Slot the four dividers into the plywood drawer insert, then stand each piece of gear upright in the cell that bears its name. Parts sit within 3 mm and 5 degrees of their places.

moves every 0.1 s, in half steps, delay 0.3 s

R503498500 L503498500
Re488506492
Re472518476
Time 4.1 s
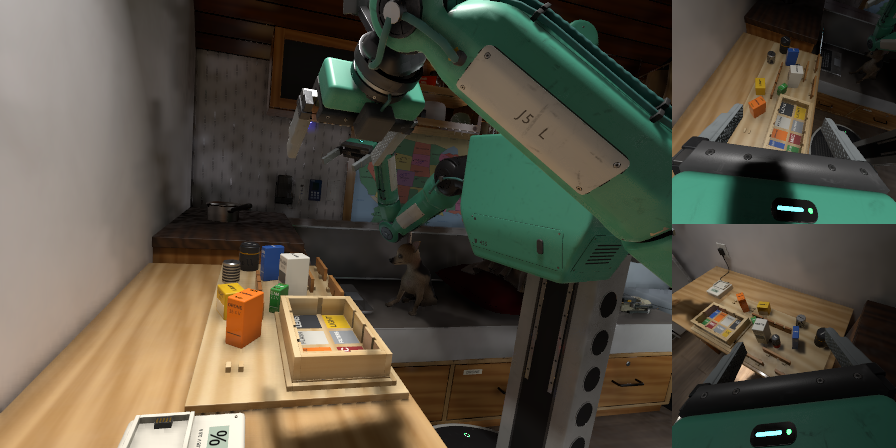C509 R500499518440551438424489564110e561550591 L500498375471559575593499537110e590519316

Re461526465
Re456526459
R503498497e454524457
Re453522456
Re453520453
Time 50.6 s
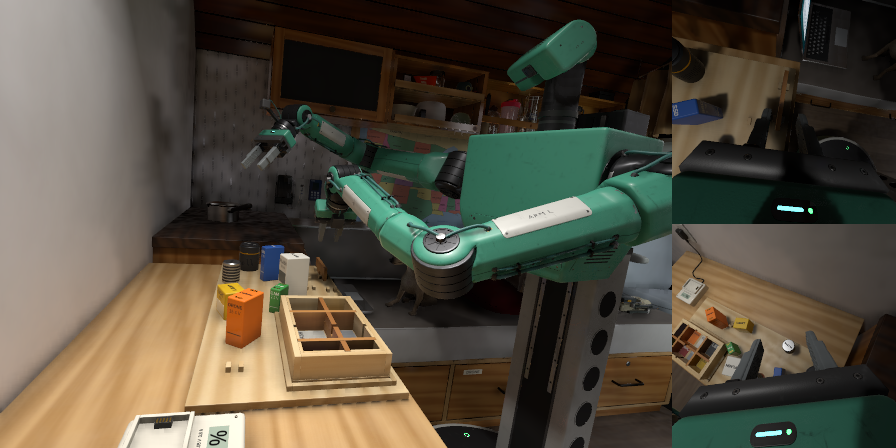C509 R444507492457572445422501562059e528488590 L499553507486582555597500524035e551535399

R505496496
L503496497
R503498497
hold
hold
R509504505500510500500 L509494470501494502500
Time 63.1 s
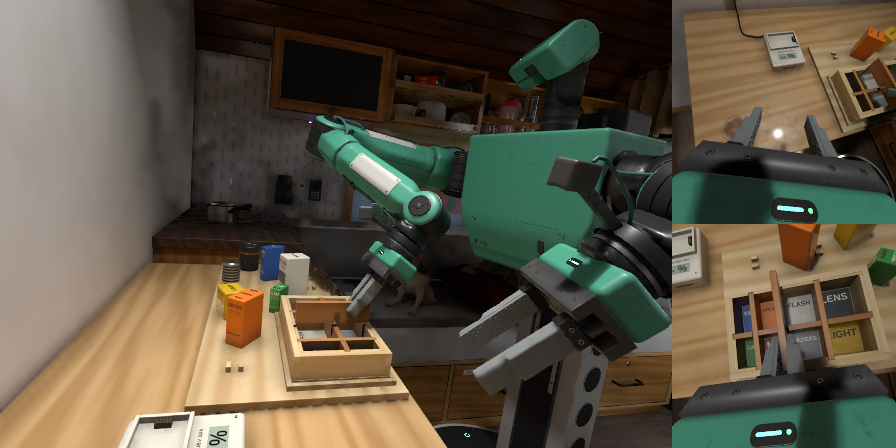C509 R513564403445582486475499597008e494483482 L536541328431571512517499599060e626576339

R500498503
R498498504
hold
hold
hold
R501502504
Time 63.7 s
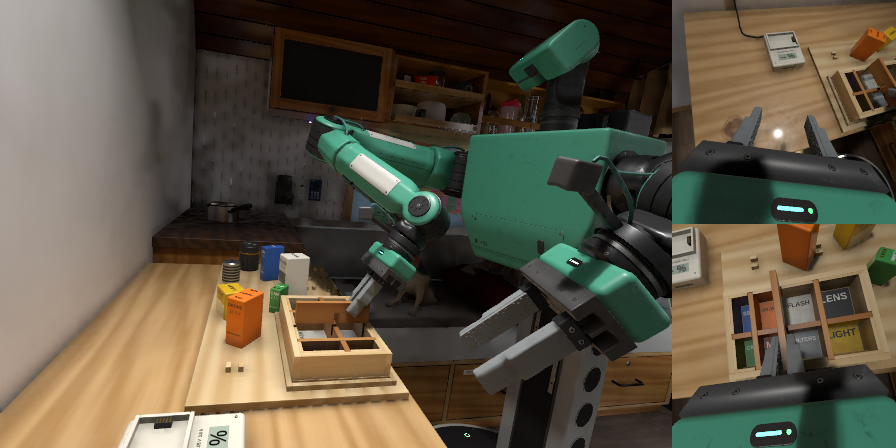C509 R513564404445582486475500597008e494483482 L536541328431571512517499599060e626576339

R501506504502502499500
R501510504
R500512503500500500500
hold
R501502502
hold
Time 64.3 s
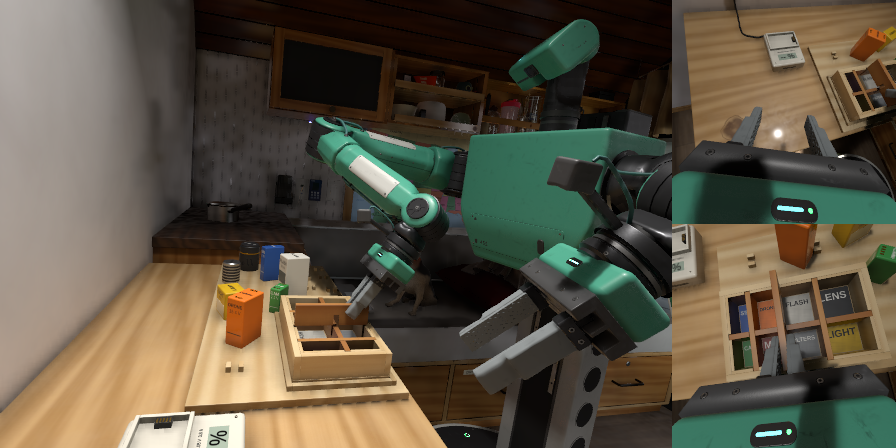C509 R513566404446583487476499597008e494484482 L536541328431571512517499599060e626576339

hold
R501508504
R501518504498500501500
R501522504
R501518504
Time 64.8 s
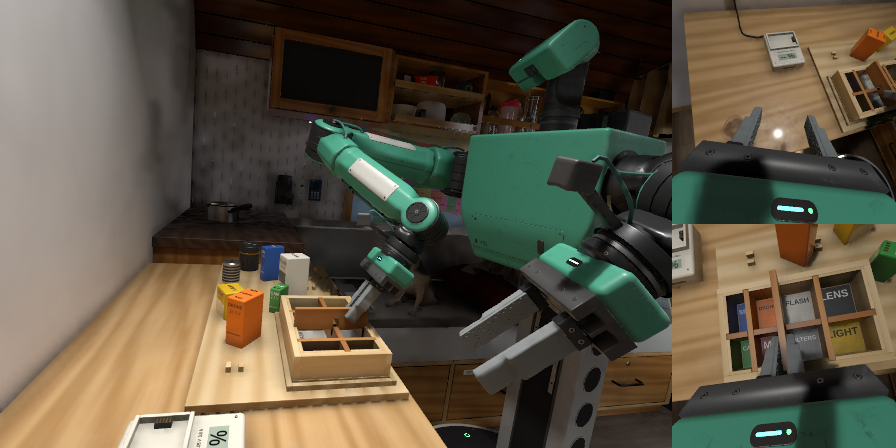C509 R513567404445583487475499597008e494485481 L536541328431571512517499599060e626576339

R501510504
hold
hold
R501508504
R501516504e502506493
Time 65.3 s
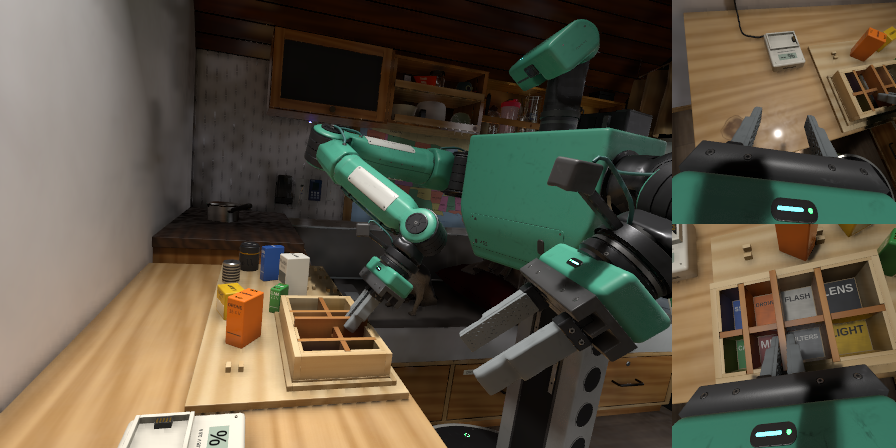C509 R513572404445582486475500597008e494488481 L536541328431571512517499599060e626576339

R500518503
R501512502
R503506503
hold
hold
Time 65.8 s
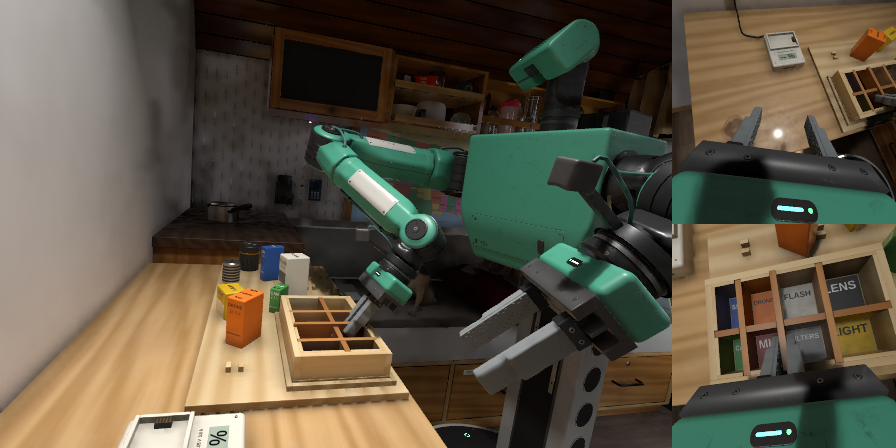C509 R513575404445582486475499597008e494489480 L536541328431571512517500599060e626576339

R500500503502500499510
R500500503500500500507
hold
R503500503500500500500
R503484503
R501458502
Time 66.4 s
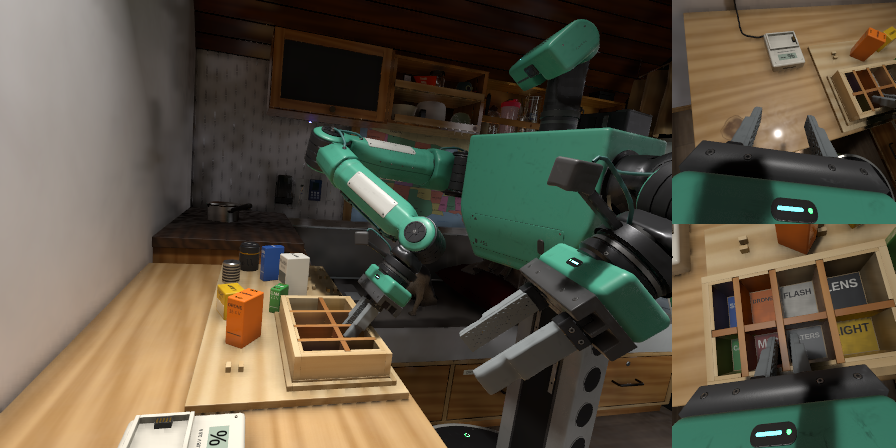C509 R513576404445583487475499597015e494490480 L536541328431571512517499599060e626576339

R497432503
R492414506e501444523
R473418517500496500500
R443440529498490501500
R422458538500486503500
